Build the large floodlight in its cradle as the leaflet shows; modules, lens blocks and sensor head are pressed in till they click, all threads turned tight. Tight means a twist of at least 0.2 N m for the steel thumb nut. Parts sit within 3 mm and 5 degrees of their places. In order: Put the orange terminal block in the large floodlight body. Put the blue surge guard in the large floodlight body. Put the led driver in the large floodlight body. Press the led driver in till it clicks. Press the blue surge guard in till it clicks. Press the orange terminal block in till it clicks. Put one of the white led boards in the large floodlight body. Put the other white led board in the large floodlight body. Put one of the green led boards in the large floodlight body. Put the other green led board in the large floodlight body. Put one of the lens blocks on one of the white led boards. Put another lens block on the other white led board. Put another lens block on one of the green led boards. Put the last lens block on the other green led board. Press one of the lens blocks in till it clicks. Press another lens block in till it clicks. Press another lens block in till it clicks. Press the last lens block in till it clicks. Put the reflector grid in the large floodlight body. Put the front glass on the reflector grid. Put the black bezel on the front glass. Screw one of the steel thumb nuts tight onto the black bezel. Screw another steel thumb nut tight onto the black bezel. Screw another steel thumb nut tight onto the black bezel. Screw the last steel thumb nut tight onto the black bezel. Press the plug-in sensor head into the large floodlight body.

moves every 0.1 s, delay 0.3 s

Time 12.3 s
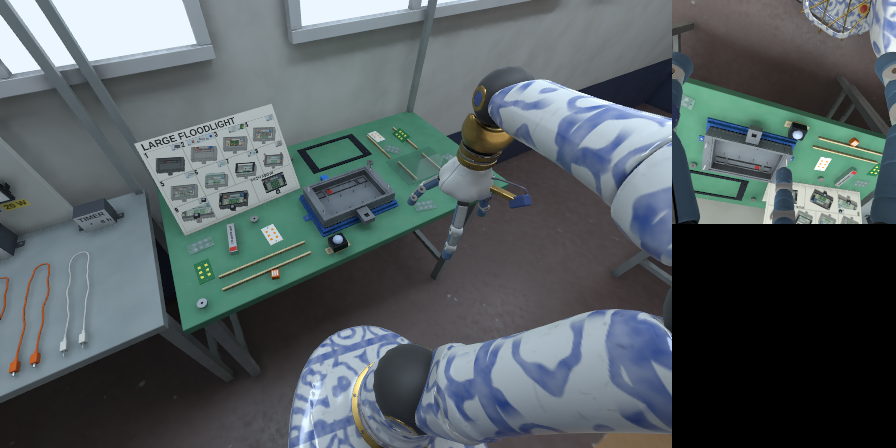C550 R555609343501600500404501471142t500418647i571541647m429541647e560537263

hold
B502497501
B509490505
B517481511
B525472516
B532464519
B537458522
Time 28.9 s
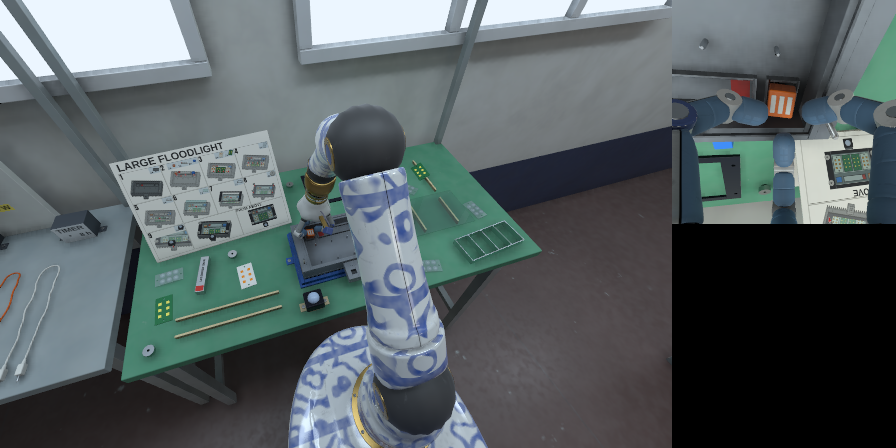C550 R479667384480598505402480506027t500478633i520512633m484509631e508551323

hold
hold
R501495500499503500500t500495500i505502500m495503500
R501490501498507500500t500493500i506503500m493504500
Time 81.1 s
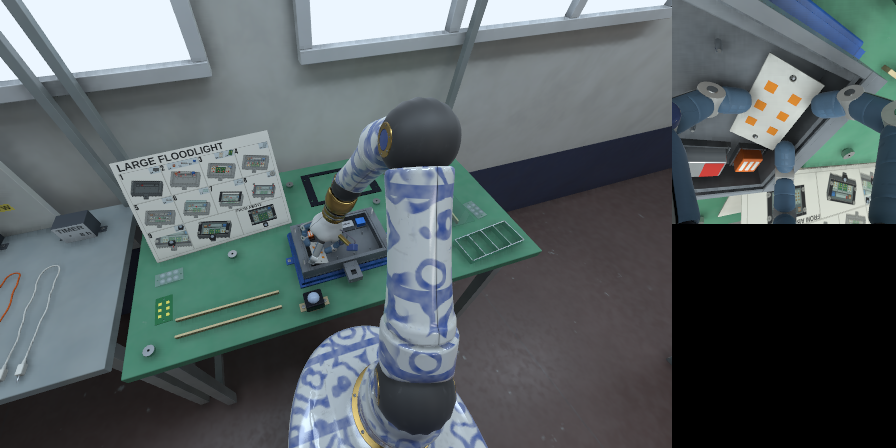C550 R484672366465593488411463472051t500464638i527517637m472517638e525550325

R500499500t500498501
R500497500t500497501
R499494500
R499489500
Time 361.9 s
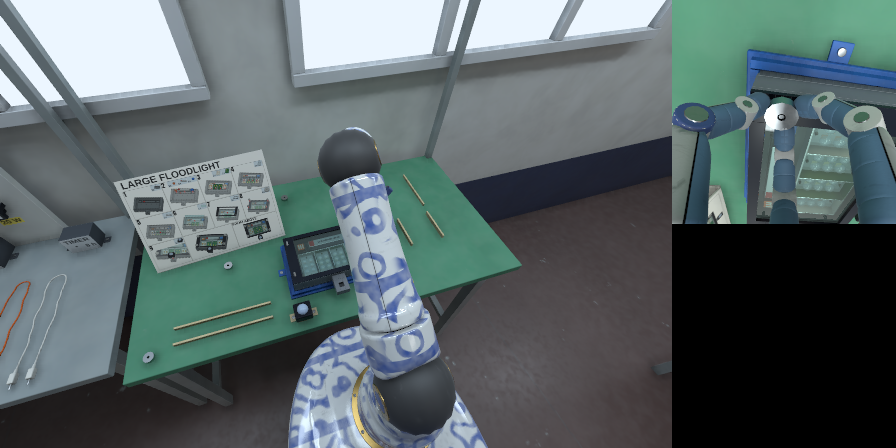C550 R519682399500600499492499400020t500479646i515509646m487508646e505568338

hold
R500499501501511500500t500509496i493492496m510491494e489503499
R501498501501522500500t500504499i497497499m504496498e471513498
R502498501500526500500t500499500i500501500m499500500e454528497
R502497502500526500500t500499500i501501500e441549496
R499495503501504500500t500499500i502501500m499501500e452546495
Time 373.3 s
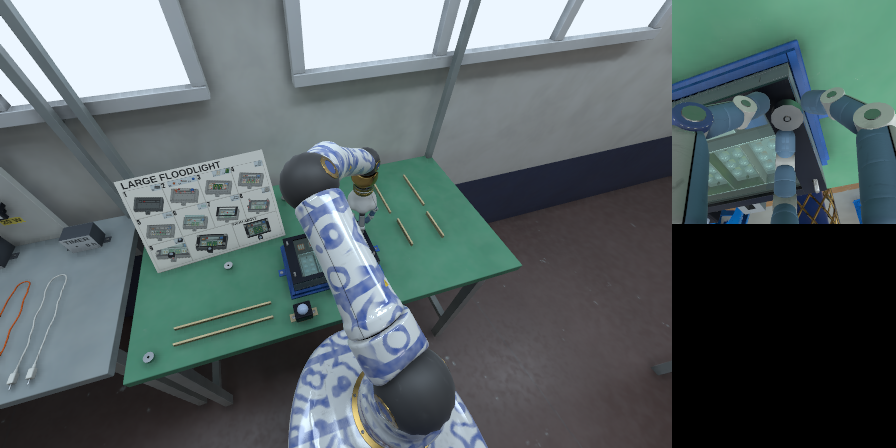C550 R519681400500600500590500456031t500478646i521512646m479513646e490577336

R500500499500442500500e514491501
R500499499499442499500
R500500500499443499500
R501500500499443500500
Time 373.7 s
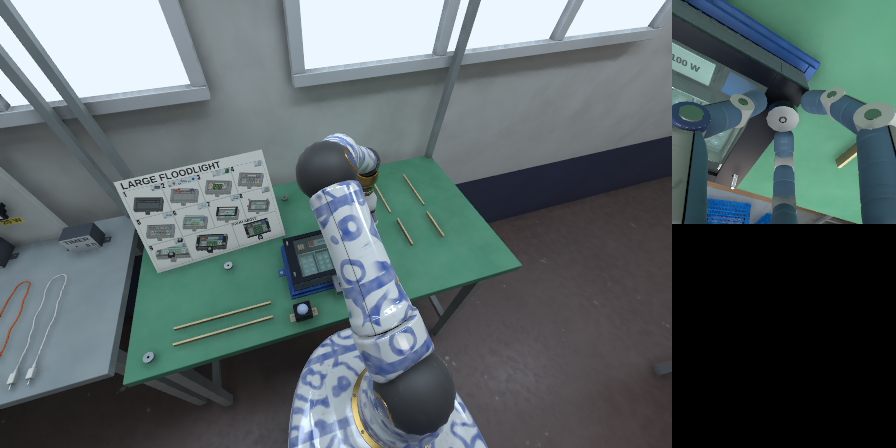C550 R519681400500600499591500541033t500476646i521512646m479512646e497572337

R501500500499443500500
R501500500500442500500
R500500500500443500500
R500499500499443500500e515496501
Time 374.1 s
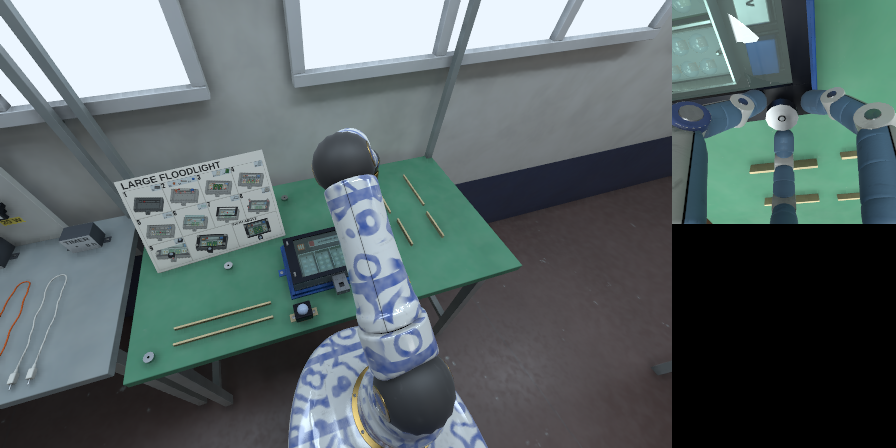C550 R519681400501600499527501596033t500475646i521512646m479512646e504569338

R500500500499442499500
R501500499499443500500
R501500499499443500500
R500500500500443500500
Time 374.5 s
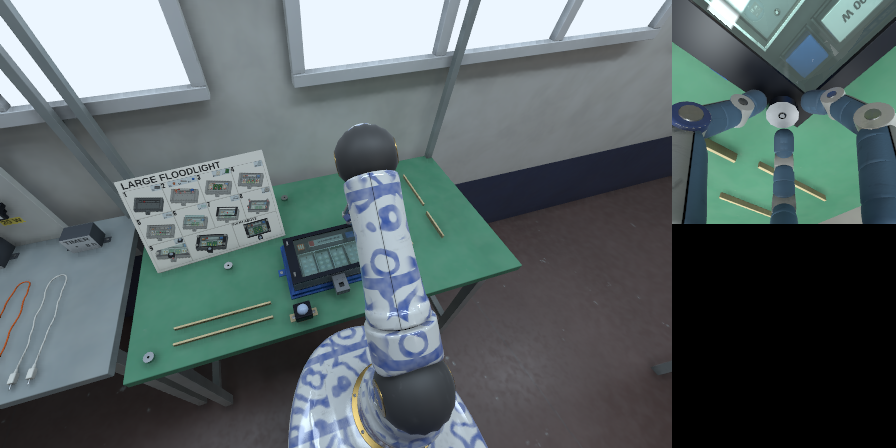C550 R519681400500600500443500582033t500475646i521512646m478512646e511566338

R500500500500442500500
R500500499499442500500
R500500499499443500500
R500501500500443500500e515501501
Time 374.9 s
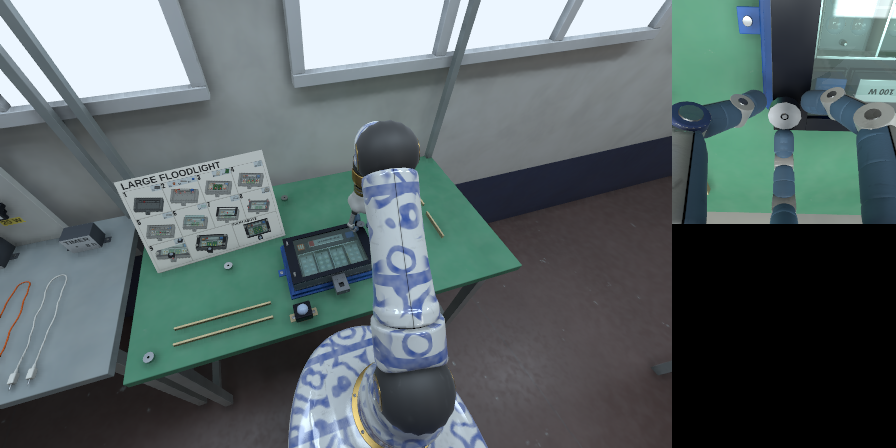C550 R519681400500600500400500510033t500475646i521512646m478512646e520565339

R501501500500442500500
R500500499499443500500
R500500499499443500500
R500501499500443500500e530508501
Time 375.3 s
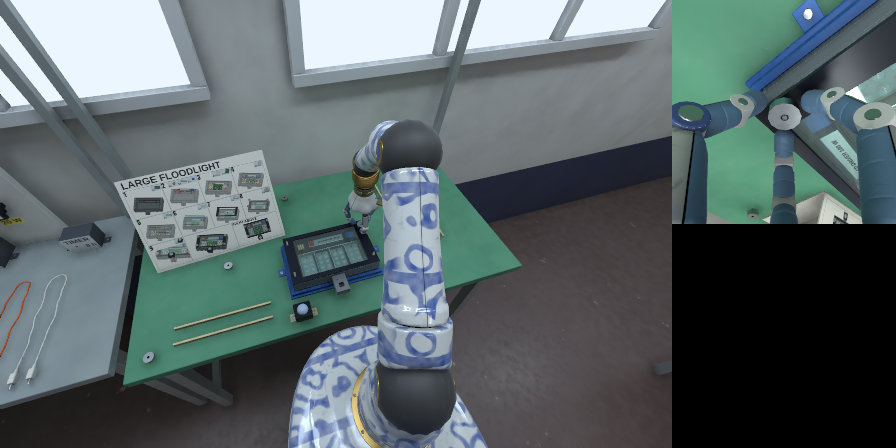C550 R519681400500600499429500430033t500475646i521512646m478512646e527565339

R500501499500453500500e535511501
R501501499499466500500
R500502498499473500500
R499504497498474501500
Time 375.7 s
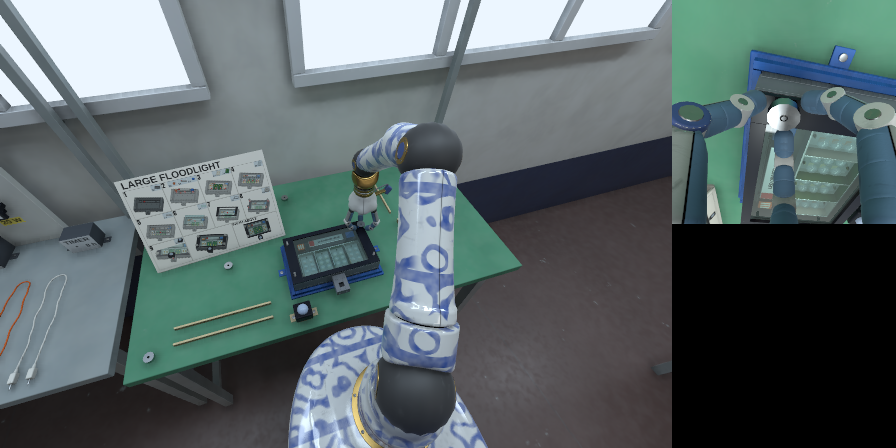C550 R519681400501600499508499400033t500476646i521512646m478512646e537567340

R500503499499479501500t500499501e561558503
R502502502t500498501e536541501
R502502501500498500500t500497501m505502499
hold
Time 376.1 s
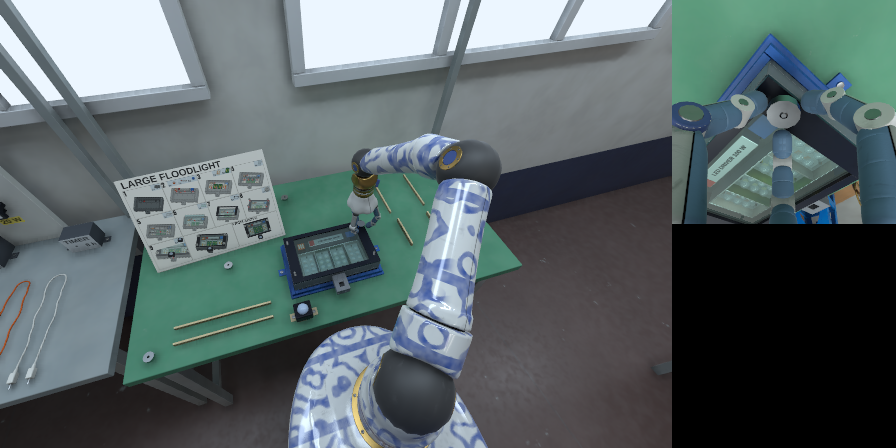C550 R519681400501600499553499415033t500477646i521512646m477512647e557578341

Rm508502499
R501502500t500503500i497498500m505502499
R502502501499502499500t500504500m504502499
R502502501499504499500i497498500
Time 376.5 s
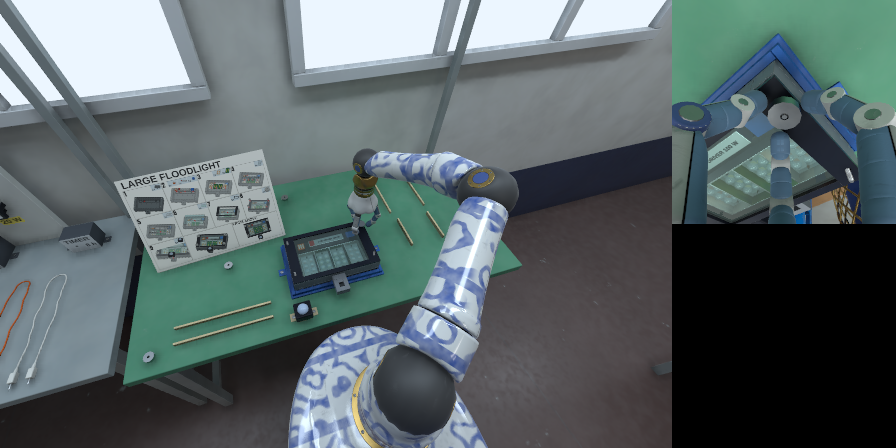C550 R519680401500600500561500420036t500476646i521512646m473511647e566588341

R502502500500507500500t500504500i496498500
R502502500500516500500t500504500m504501499
R501502500500534499500t500499500i496498500
R500502499500549499500t500502499i497498498m508498497e492491501
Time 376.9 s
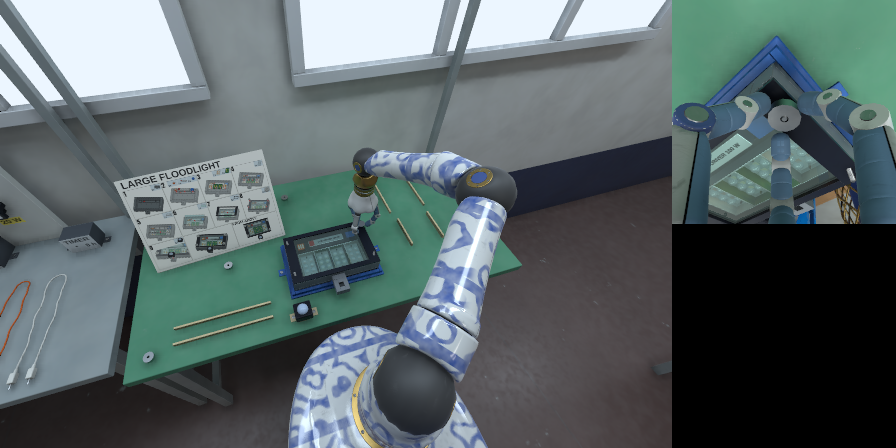C550 R519680401500600500558500418033t500479646i518510646m472513648e566588341

R500501498500554499500t500510495i486492492m517491493
R500501499500554500500t500519490i477487484m525486486
R500501499500554500500t500521488i474487482m525486485e491491500
R499500499500555500500t500519490i475489484m522486487
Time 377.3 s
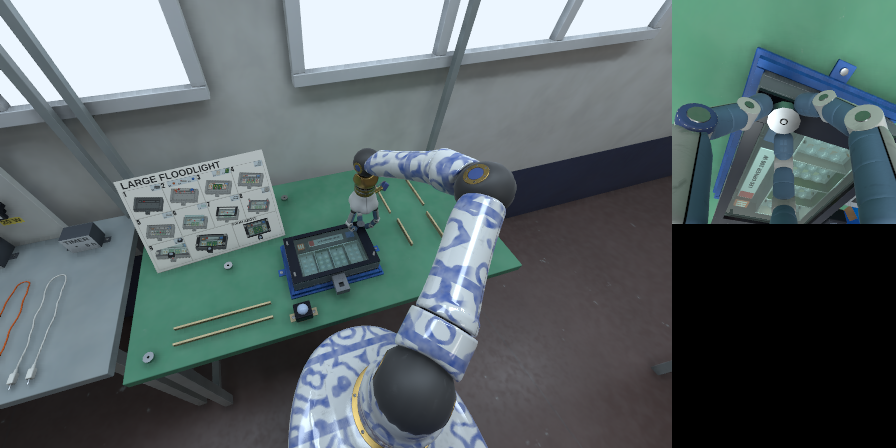C550 R520681401500600500506500400026t500481646i516508646m478513646e564586341

R499499500500555500500i475491484m521485487
R499499500500554500500i474492484m519484487
R499499501500554500500m519483487e489491500
R499499501500554499500
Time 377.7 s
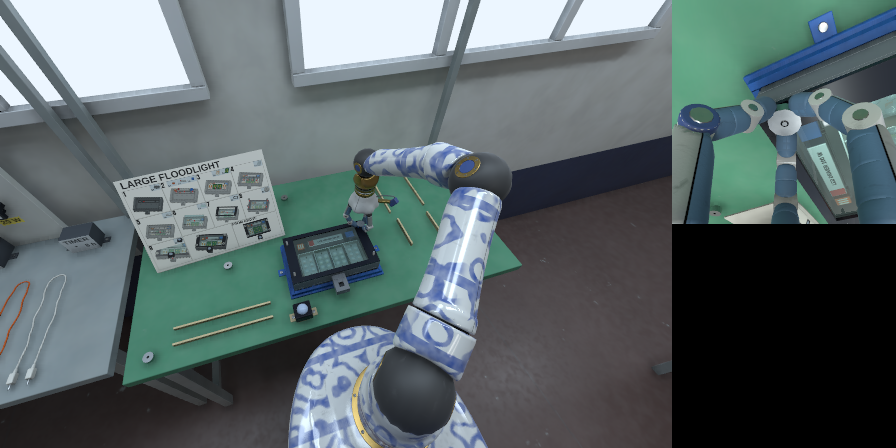C550 R520681401500600500431500427018t500485644i515505644m484512644e560581341

R499499502501554499500
R500499502501554500500i473493483m519482486
R500498503501554500500e488492500
R501498503501554500500
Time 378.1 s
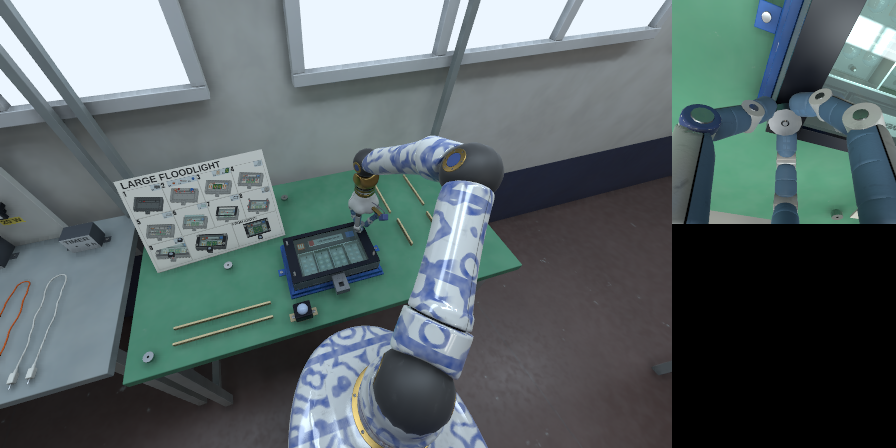C550 R520681400500600499400500501018t500485644i515505644m484512644e554576341

R501498504501554500500
R502498504501554500500i472494484m518482487
R502498504501555500500
R502498504501555499500
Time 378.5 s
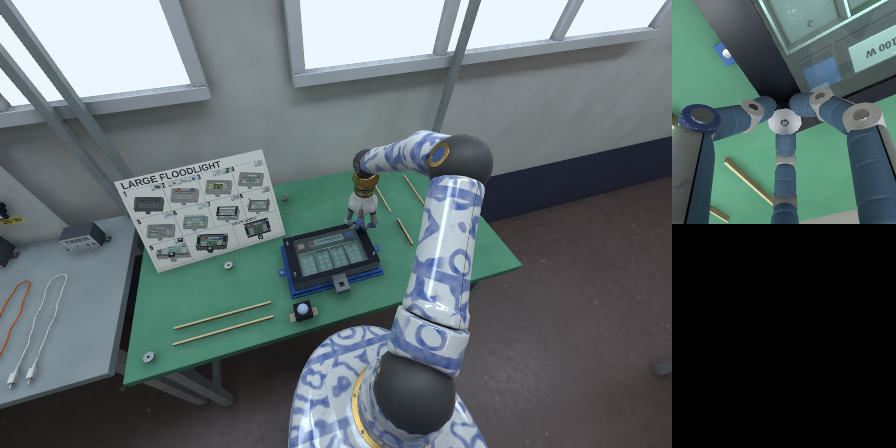C550 R519681400500600499432501573018t500484645i515505644m484511644e549572341

R503498503501555499500e486494499
R503498503501554500500i474493484m521484485
R504498502501554500500
R503498502501554499500
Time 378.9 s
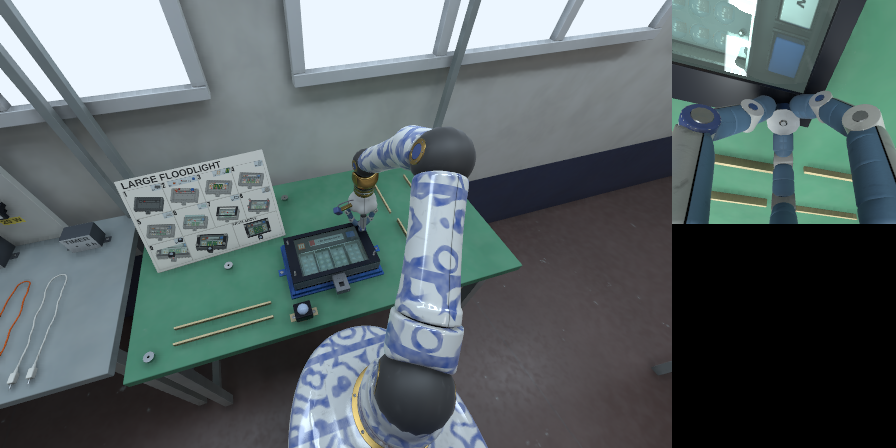C550 R519681400500600499507501600019t500484645i513506644m482509645e541569341

R503498501501555499500
R503498501501555500500
R503498500501554500500
R503497500501554499500e485497498
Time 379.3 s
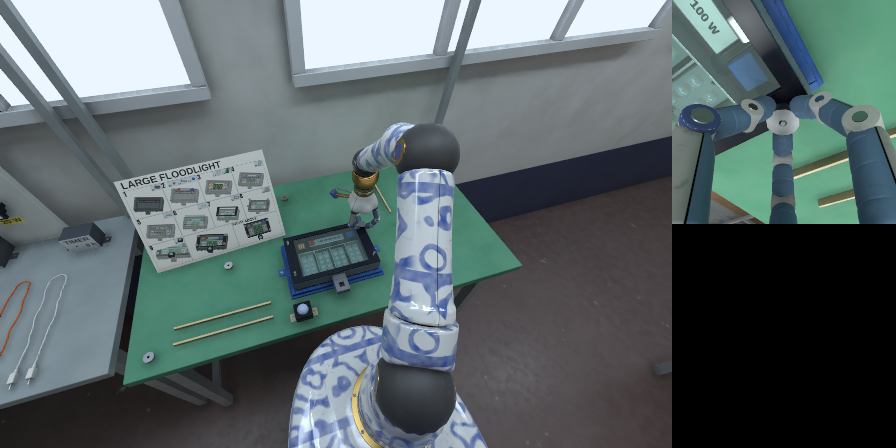C550 R519682401500600499577501563018t500484645i513506645m481509645e534567340

R502497500501555499500i474495485m520481484
R501497501501549500500i474497485
R501497501500535500500i473500486m518477484
R501497500500523499500m518475483
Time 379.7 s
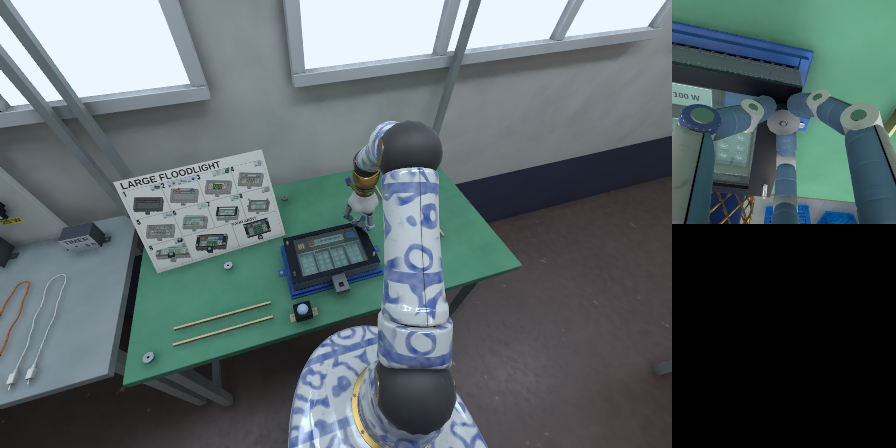C550 R519682401500600499599500487018t500484645i514503644m484513645e527566340

R500500500500497500500
Rt501518490i473500485m518474483
hold
hold
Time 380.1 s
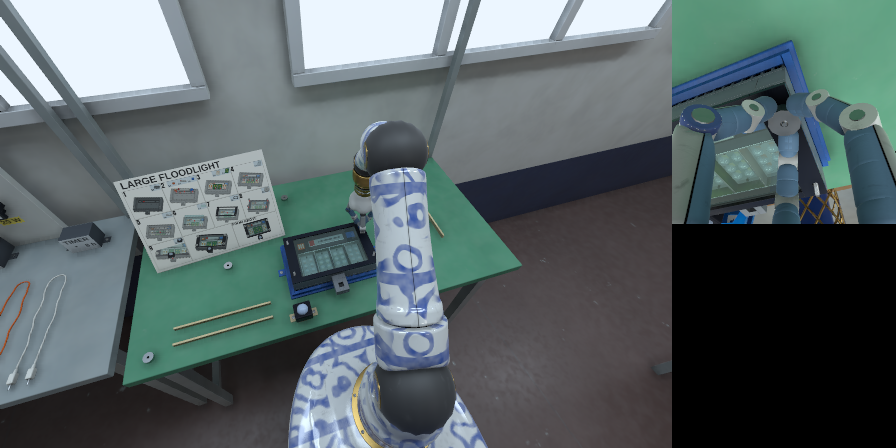C550 R520682401500600499584499445018t500485645i514503645m484514645e522566339

Rt501517490i474500485m519475483
hold
R500499499500506500500
R500499499500512500500
R500499499500512500500t501517490i474501486m519474482
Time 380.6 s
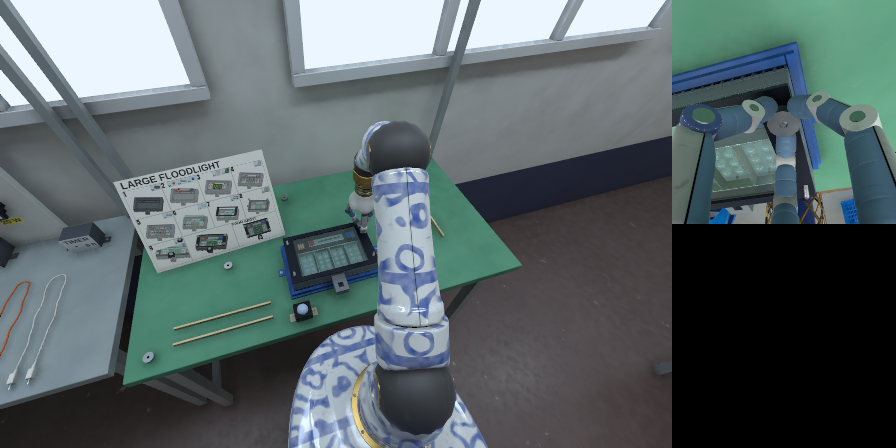C550 R520682401499600499589500454018t500485645i513505644m482513645e523566340

R500500500500497500500
Rt501517490i473503486m518472482
hold
hold
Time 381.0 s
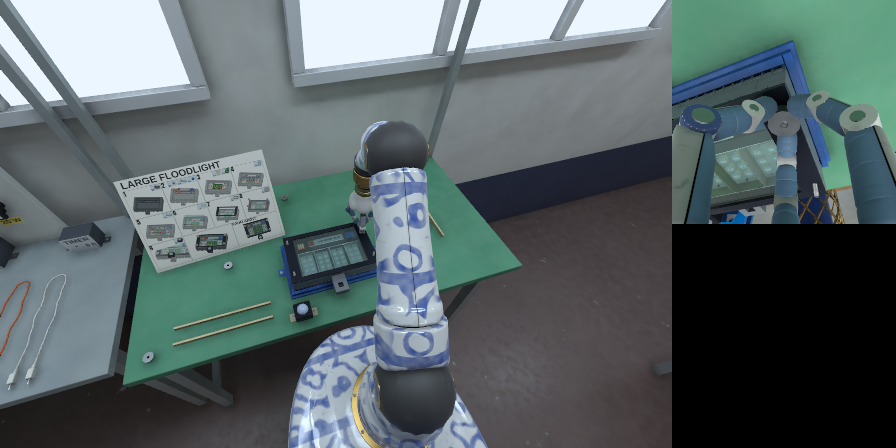C550 R520682401499600499583500444018t500485645i513504644m482513645e522566340

hold
R500499499500499500500t501512494i482498491m518482488
R500499499500497500500t500504498i494500498m504494497
R500499500500497500500t500499500i500501500m499500500
R500497500500496500500t500499500i501501500m499500500
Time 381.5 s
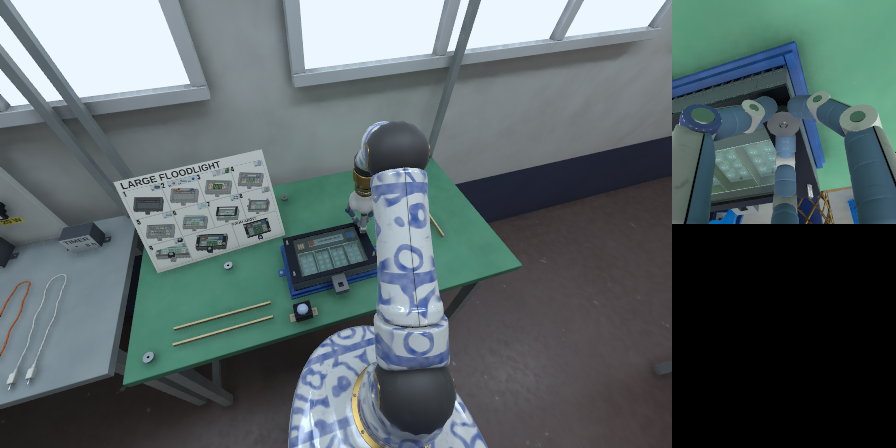C550 R520682401499600499587500450018t500485644i513505644m481512645e522566340

R500493500500490500500t500499500i501502500m499500500
R500488499500483500500t500498500i501502500m498500500
R501484499500471500500t500493500i507505500m495503500
R500483499500463500500t500492501i508506501m494502501
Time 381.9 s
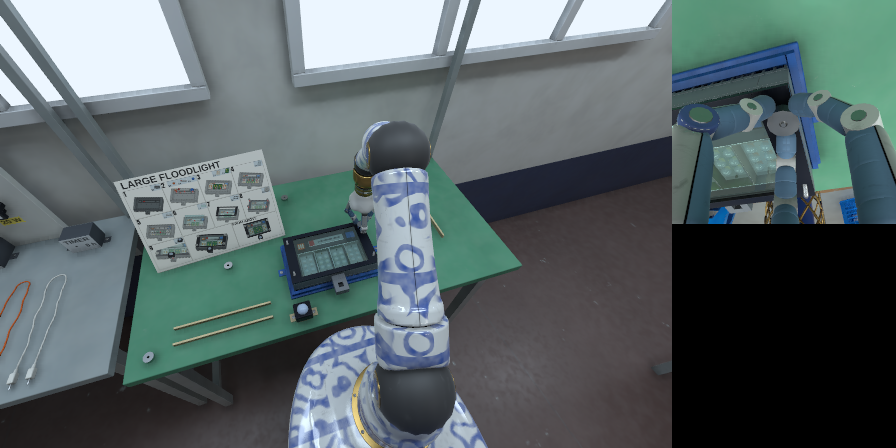C550 R520682401499600499589500455022t500483645i515505645m480514645e523566340

R500489500500475500500t500493501i507506501m496501501
R500497500500491500500t500495501i504504501m499499501
Rm501499501
Ri502502501
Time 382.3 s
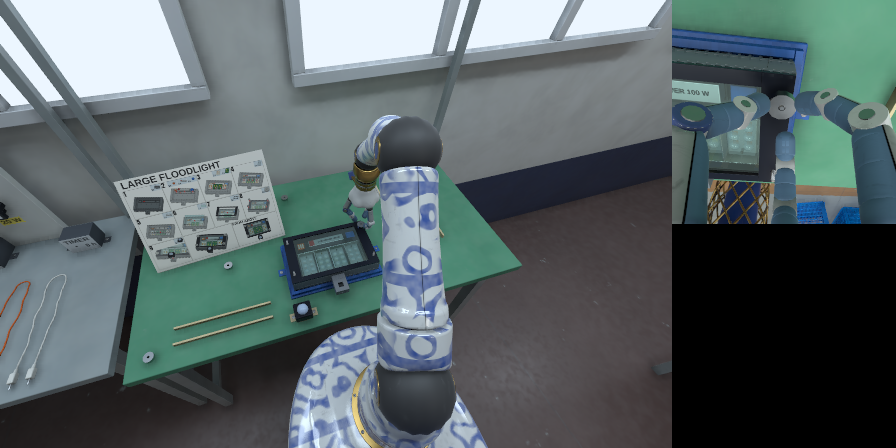C550 R520675401500600499600500495033t500477645i520509645m476515645e526562337

R500498500m501499500
R500491500500499500500
R498483498500497500500
R488479491500491500500
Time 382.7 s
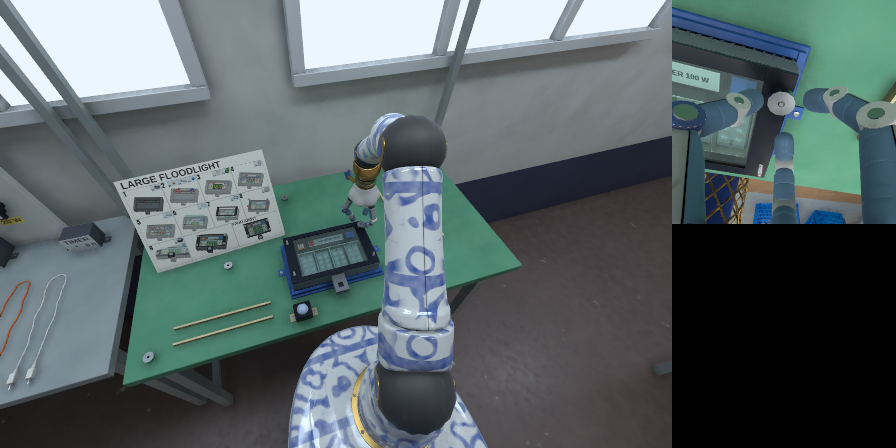C550 R520674401500600499600500503039t500473646i523513646m475515647e527562337

R476479484500485500500
R463486476500479500500e494483484
R455496469499473500500e491487486
R452503467499469500500
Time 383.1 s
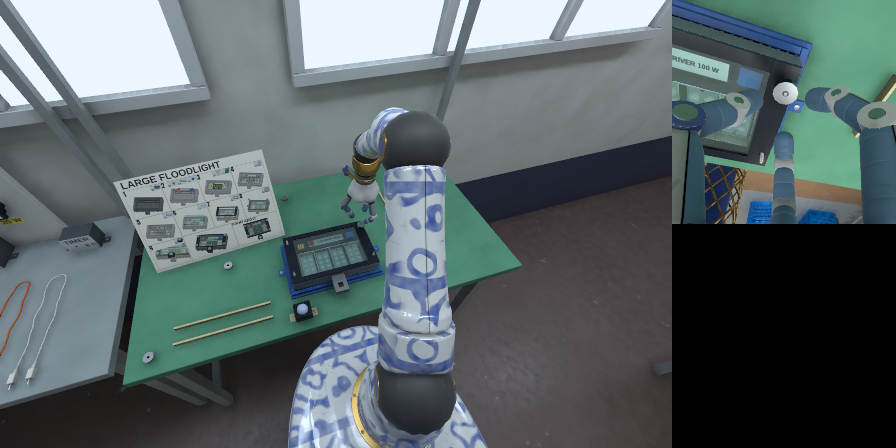C550 R517668399500600499600500509040t500472646i524514647m476514646e526558334

R450506466499466501500
R450508466500463501500
R450509466500460500500
R449509466499458500500
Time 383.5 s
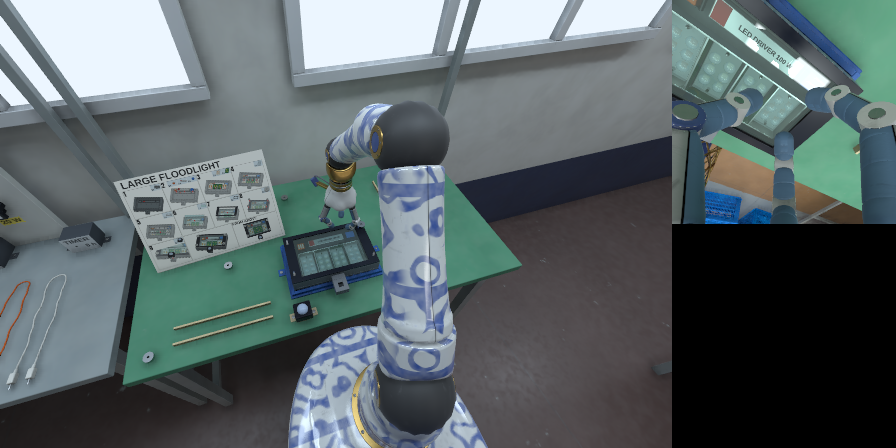C550 R500665387500600499588500547040t500472646i524514647m476514646e522552327

R450508466499457500500
R450508466500455501500e486505503
R450508465500454501500e485508505
R450509466500453501500
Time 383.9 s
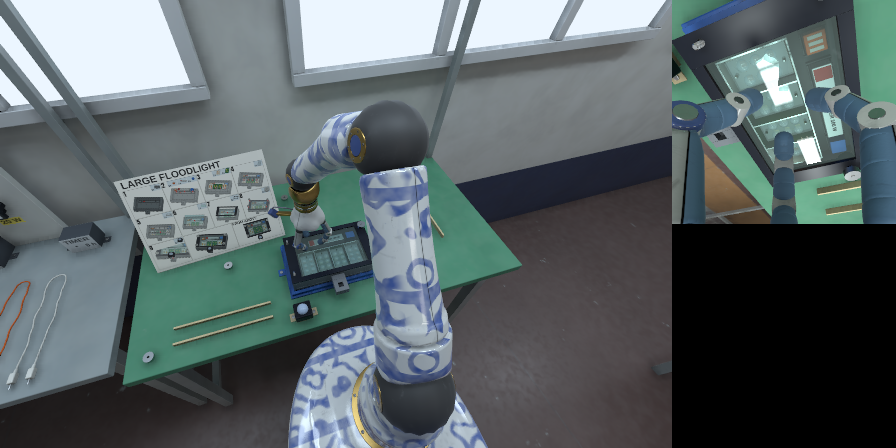C550 R478669372500600499547500588040t500472646i524514647m476514646e515551325

R450509466500453500500
R451508466500453500500
R451508466500454500500
R451508466500454501500
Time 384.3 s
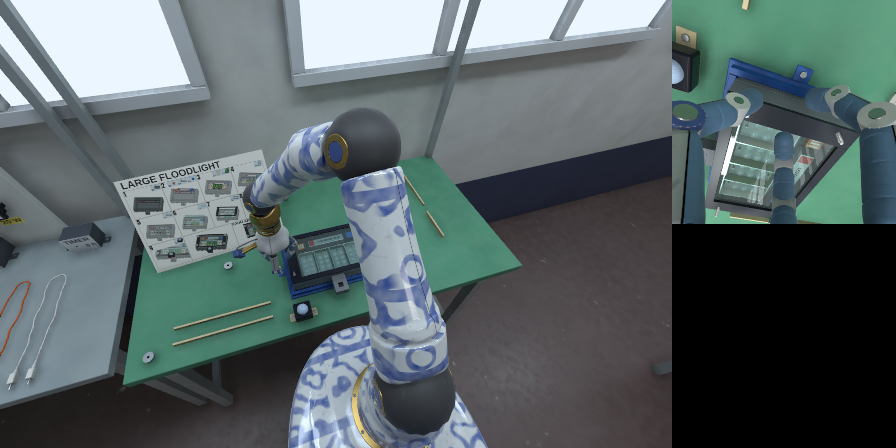C550 R456673357500600500478500598040t500472646i524514647m476514646e507554326

R450509466499454501500
R451509466500456500500e471526504
R451508465500457500500
R451508466500459501500
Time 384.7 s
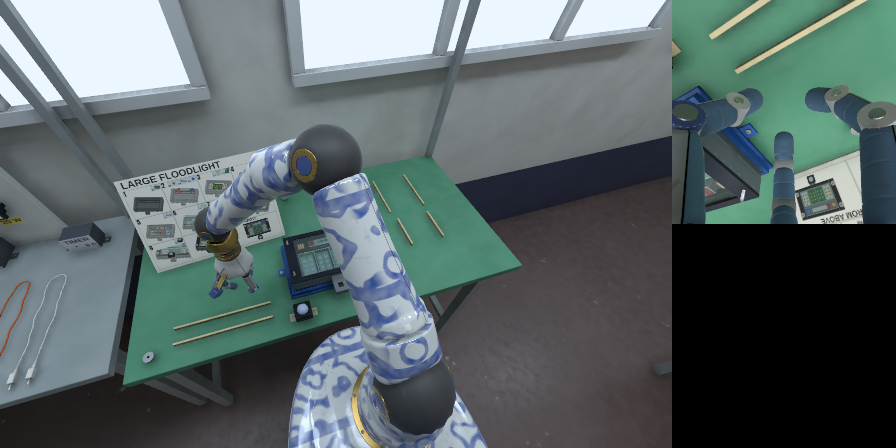C550 R434676342500600500419500559040t500472646i524514647m476514646e495561328

R451508466500460501500
R451508466500463501500
R451508466500466501500
R454508467501470501500
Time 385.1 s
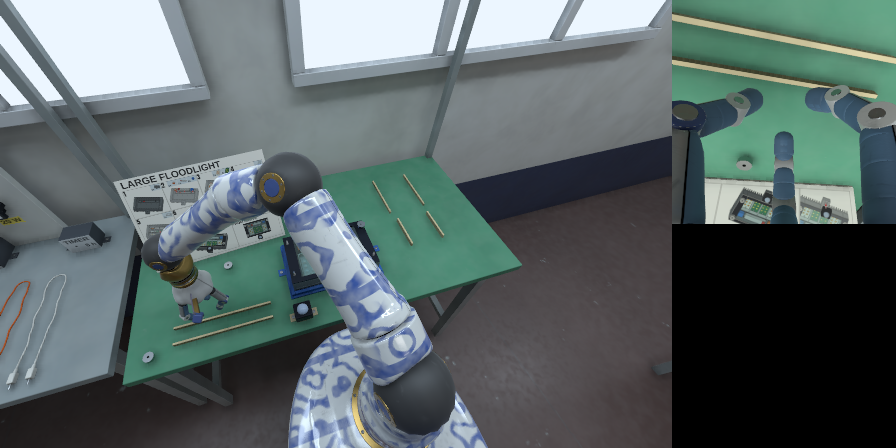C550 R413680327500600499400500497040t500472646i524514647m476514646e481573328

R457507470501475501500
R464506475500481501500
R471505480500486501500
R478503485501490501500
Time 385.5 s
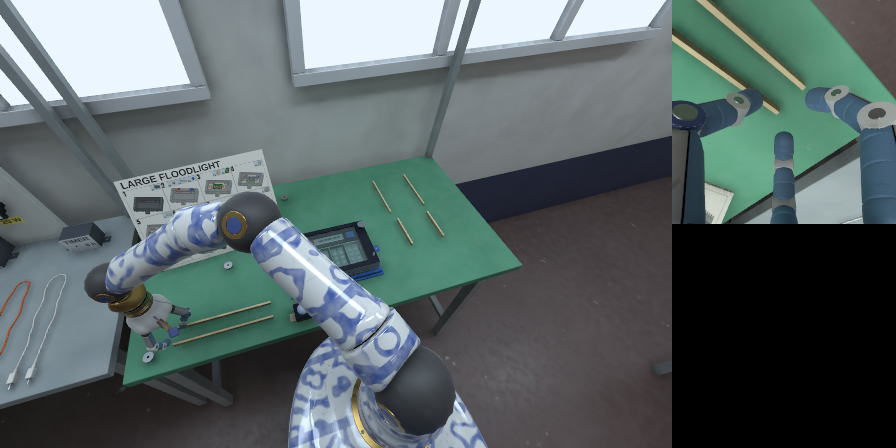C550 R392683312500600499415500448040t500472646i524514647m476514646e465587320

R484502489501494501500
R492501495
hold
hold
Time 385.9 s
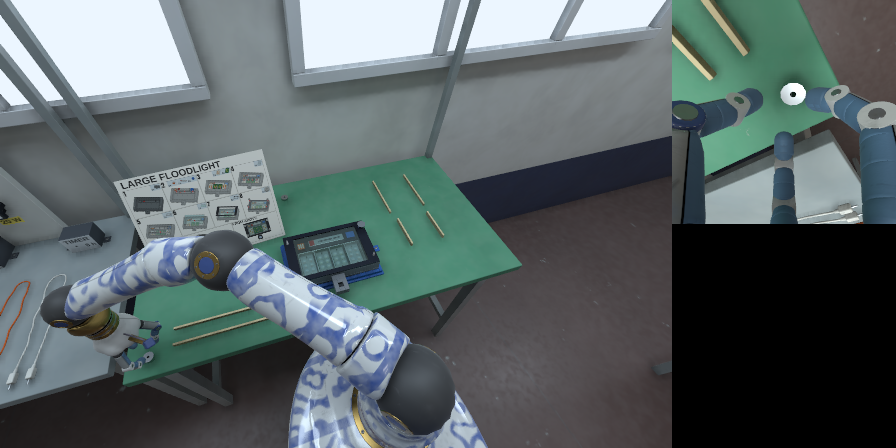C550 R378686302500600500429500429040t500472646i524514647m476514646e455597310

R502506500
R503513499
R504519500e500511505
R504521500
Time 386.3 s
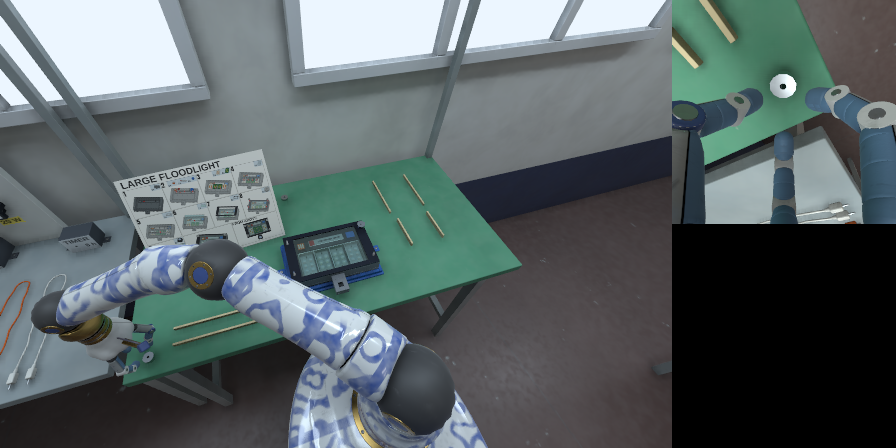C550 R376686301500600500431500428040t500472646i524514647m476514646e453598309

R503518500500500500500
R501513500
hold
hold
